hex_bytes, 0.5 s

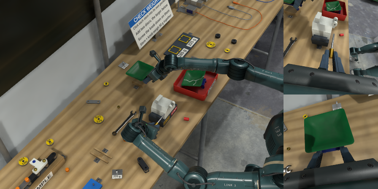R -43 1329 1341, -52 78 35, 56 0 83, 49. L -19 1289 1003, 43 64 63, 83 0 -56, 12. Base. Camera 1395, -4 73 68, 100 6 0

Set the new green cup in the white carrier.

76D5B6351800800800A55800800800800800800FFF800800800
